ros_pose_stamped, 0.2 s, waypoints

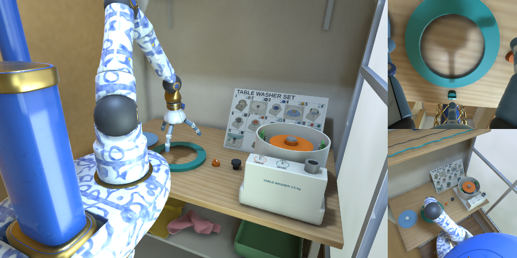R 465 61 99, 13 2 -99, -38 -92 -7, 142, tips 0 -100 135, 88 50 135, -88 51 135. Base. Camera -396 -437 569, 83 40 -39, 43 -90 0
pose: {position: {x: 0.4646, y: 0.0608, z: 0.0991}, orientation: {x: -0.979, y: 0.195, z: -0.060, w: 0.021}}
gripper: {position: 0.1421}
thumb: {thumb_x: 0.0000, thumb_y: -0.1003, thumb_z: 0.1346}
index: {index_x: 0.0877, index_y: 0.0504, index_z: 0.1347}
middle: {middle_x: -0.0879, middle_y: 0.0508, middle_z: 0.1345}
base: {forward: 0.0000, left: 0.0000, turn_left: 0.000}

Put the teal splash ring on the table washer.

pose: {position: {x: 0.4691, y: 0.0615, z: 0.0811}, orientation: {x: -0.979, y: 0.197, z: -0.041, w: 0.018}}
thumb: {thumb_x: 0.0000, thumb_y: -0.0835, thumb_z: 0.1460}
index: {index_x: 0.0716, index_y: 0.0418, index_z: 0.1462}
middle: {middle_x: -0.0718, middle_y: 0.0416, middle_z: 0.1460}
base: {forward: 0.0002, left: -0.0001, turn_left: 0.000}
